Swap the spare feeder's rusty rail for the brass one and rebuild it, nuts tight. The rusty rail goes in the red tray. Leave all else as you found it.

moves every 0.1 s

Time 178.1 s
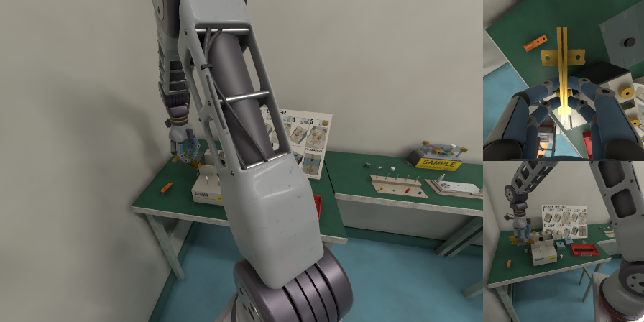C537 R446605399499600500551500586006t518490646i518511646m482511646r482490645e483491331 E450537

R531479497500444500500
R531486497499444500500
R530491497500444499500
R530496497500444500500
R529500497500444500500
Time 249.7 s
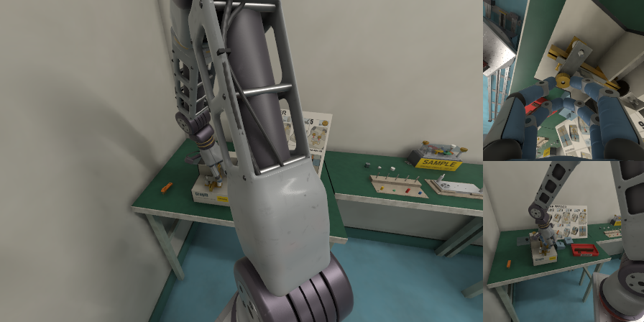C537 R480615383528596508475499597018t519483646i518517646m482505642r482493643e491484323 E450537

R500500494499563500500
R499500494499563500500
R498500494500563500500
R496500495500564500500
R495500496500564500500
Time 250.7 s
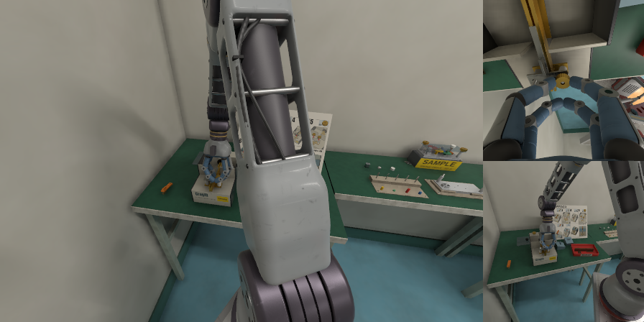C537 R475615379489596474592500462018t518482646i518516646m482505642r482493643e499488332 E450537

R494500504500563500500
R496500505500563500500
R497500506501560500500
R499500505501551500500
R499500504500537500500
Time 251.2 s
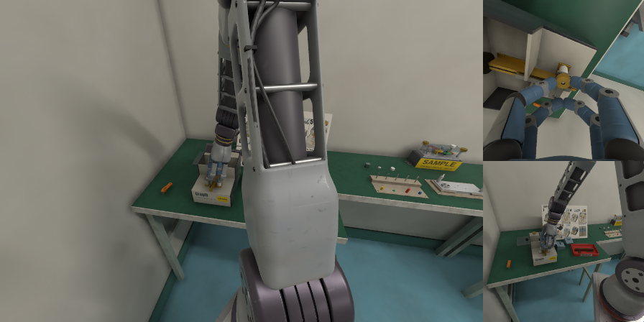C537 R472615382471596497513501401018t518483646i518517647m482505642r482493643e504483325 E450537

R500500502500520501500
R500500501
hold
hold
R500499500500496500500t500508498i500489496m500497499r500504499
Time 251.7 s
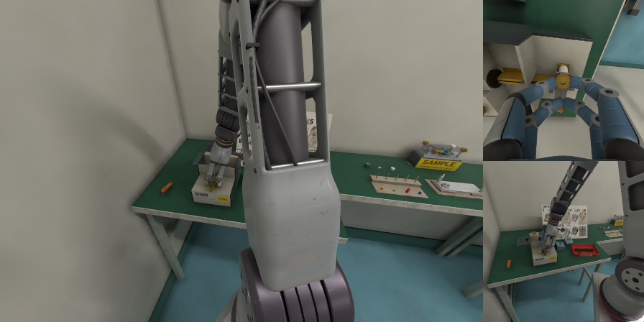C537 R472615382470596502495500400018t518483646i518517647m482505642r482493643e504482323 E450537

R500499499500490500500t500502500i500497500m500499500r500501500
R500497498500477500500t500499500i500501500m500501500r500499500
R500495497500464500500
R502496496500453500500t500499499i500500499r500499499
R503498495500445500500i500500499m500501500r500499500
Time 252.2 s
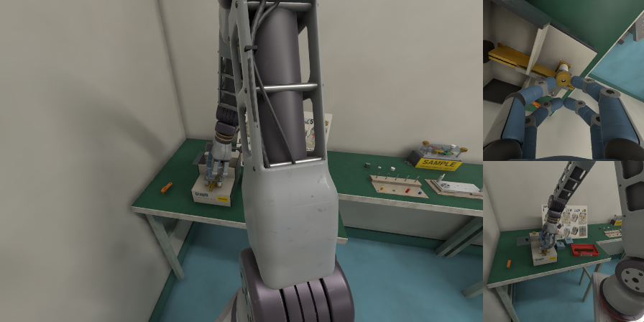C537 R473614381473596489541501409021t518482646i518519647m482507643r482491643e503484326 E450537

R504499495500441500500t500497500i500503500m500503500r500497500
R505500496500441500500m500510502r500492502
R506500497500441500500m500511503r500490503
R505501498500441499500m500510503r500491503
R505500500500441499500m500506502
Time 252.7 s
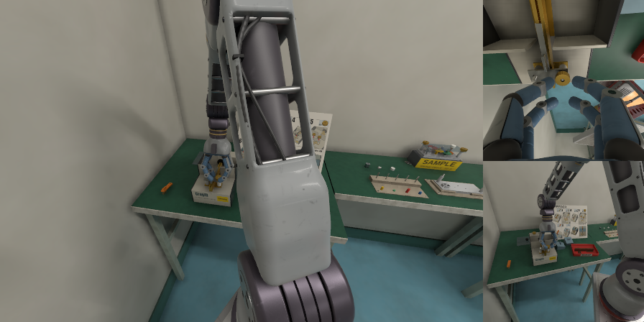C537 R476614378497596472600501490026t518479646i518521647m482517645r482482645e498488331 E450537

R506500501500441500500m500504501r500497501
R506500502500441500500
R505500503500441500500
R504500505500441500500
R504499505500441500500
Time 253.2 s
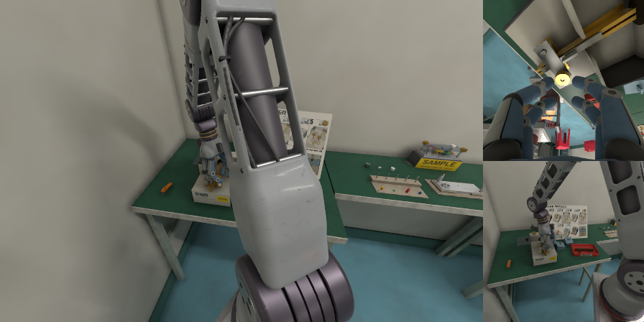C537 R479614380523596483558500582027t518479646i518521647m482521646r482479646e492487329 E450537

R502500505500441500500r500499500
R501500506500441500500
R499500506500441500500
R498499506500441500500
R497500505500441500500
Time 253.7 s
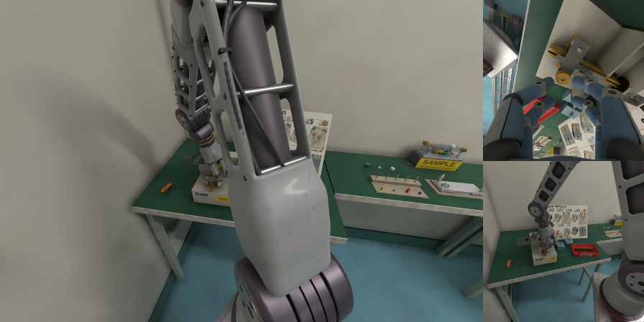C537 R480614384526596512458500591027t518479646i518521647m482521646r482478646e492483321 E450537

R496500504501441500500
R496500503501446500500
R496499502500451500500
R496501502500456500500
R496504501500460500500
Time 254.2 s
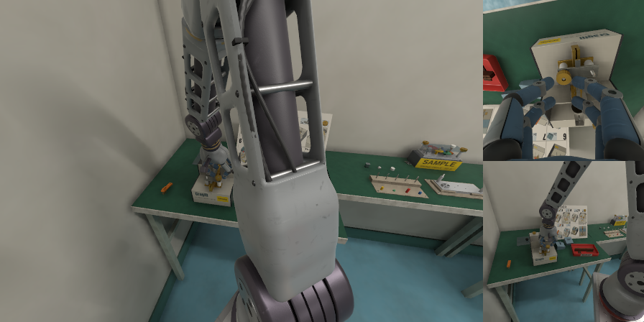C537 R477613386506596529402500521027t518479646i518521647m482521646r482478646e497479315 E450537

R497506500500469500500
R499504500500483500500
hold
hold
hold
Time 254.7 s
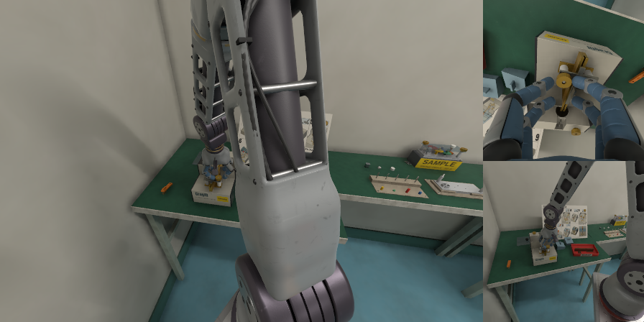C537 R476615386498596530400500492027t518479646i518521647m482521646r482478646e498479316 E450537

R500500500500501500500t500502500i500497500m500498500r500502500
R499500500500502500500t500504500i500495500m500496500r500504500
R499500500500503500500t500504500i500494500m500496500r500504500
R500500500500506500500t500504500i500499499m500496500r500504500
R502500500500517500500t500502499i500496498m500498499
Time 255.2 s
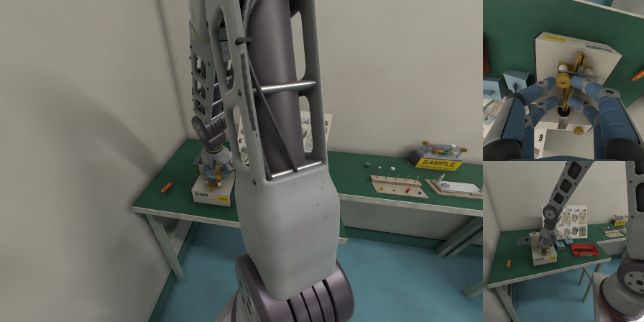C537 R476615386500596530400500500021t518482647i518519647m482517646r482483646e498479316 E450537

R503500500500528500500t500506498i500489496m500493497r500507497
R504500499500538500500t500509496i500483494m500487495r500513495
R504500498500545500500t500511496i500482494m500487495r500513495
R504500497500550500500t500512496
R505500497500556500500
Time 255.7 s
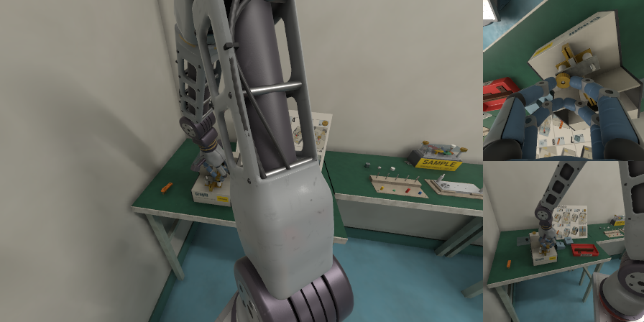C537 R479615385520596522426500568018t518483646i518517647m482506642r482493642e494481318 E450537

R504500495500560500500i500482493
R503500494500562500500
R501500494500562500500
R500500494500563500500
R499500494500562500500
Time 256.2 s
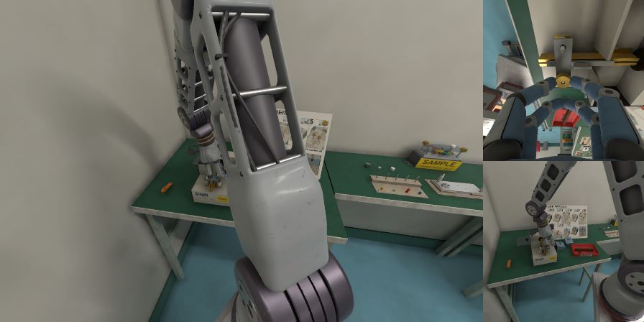C537 R480615381528596493527500596018t518483647i518517647m482506642r482494642e490486326 E450537

R498500495500562500500
R496500495500562500500
R495500496500562500500
R494500497500562500500i500483494m500496499
R494500499500562500500
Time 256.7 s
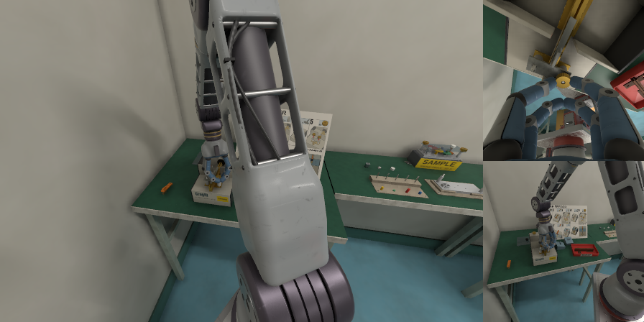C537 R477615378506596472598500520018t518483647i518517647m482506642r482493642e494489332 E450537

R494500500500562500500
R494500501500562500500t501510496i500484494m500497499r500503499
R494500503500562500500i500485494m500498499r500502499
R495500504500562500500
R496500504500558500500t500509496r500502499
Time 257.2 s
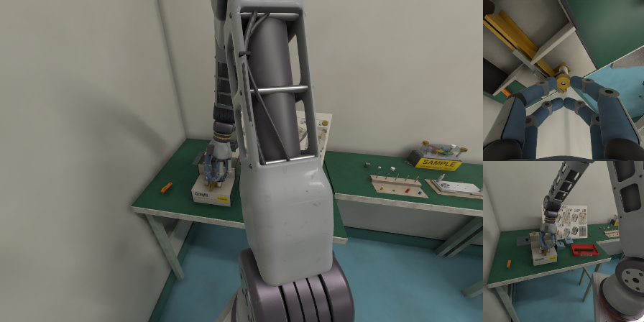C537 R473615380477596482562500422018t518483646i518517647m482506643r482493643e501486330 E450537

R497500503500550500500
R498500504500539500500t500510496m500497499r500503499
R499499503501529500500t501512495i499484494m500496498r500505498
R499500502501520500500i499483494m500495498
R499500501500513500500
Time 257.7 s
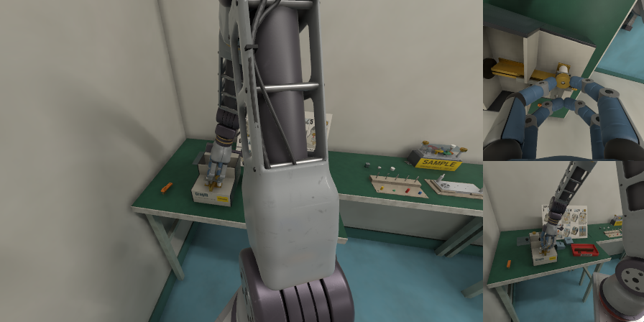C537 R472615382471596497513500401018t518483646i518517646m482506643r482493643e504483325 E450537

R499500501500508500500i499483494
Ri499483494
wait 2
Rt500507498i500490497m500497499r500503499
Rt500501500i500499500m500499500r500501500
Rt500499500i500501500m500501500r500499500
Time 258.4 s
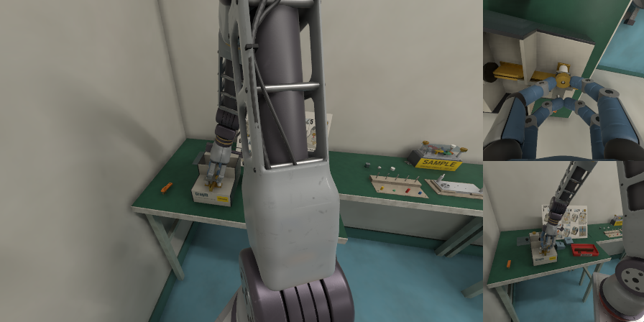C537 R472615382471596499506500400019t518482647i518517647m482506643r482493643e504483324 E450537

hold
R500499500t500499500i500500499m500501500r500499500
R500498500i500501500m500501500r500499500
R500492500t500496500i500504500m500504500r500496500
R500486501500498500500t500492500i500508500m500514502r500487502
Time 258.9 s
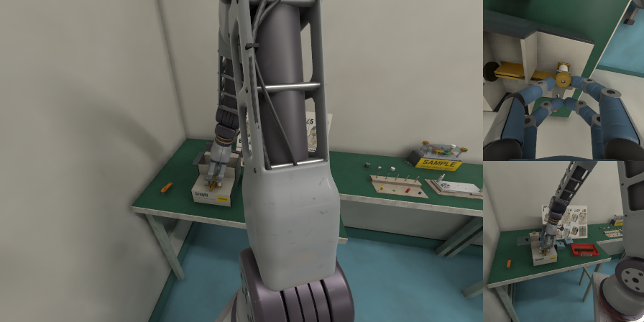C537 R472614382471596499506500400024t518480647i518520647m482508643r482491643e504482323 E450537

R500483503500492500500t500491500i500508500m500517503r500483503
R499484507500483500500t500495500i500506500m500515503r500486503
R499487515500468500500m500509502r500491502
R498489522499455500500m500505501
R498492527499448500500
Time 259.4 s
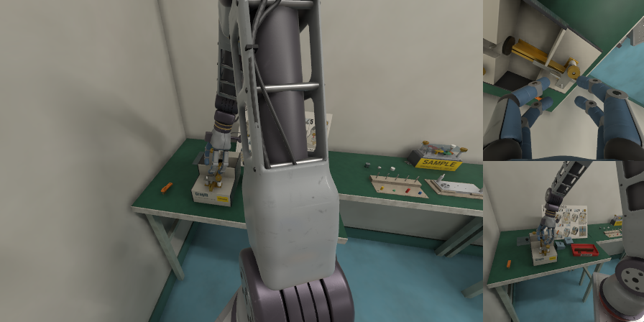C537 R472606387474596487546500411040t518472647i518528647m482527647r482473647e503484326 E450537

R497493528500446500500
R497495530500445500500r500499500
R496496530500445500500
R496497530500445500500
R496498529500445500500
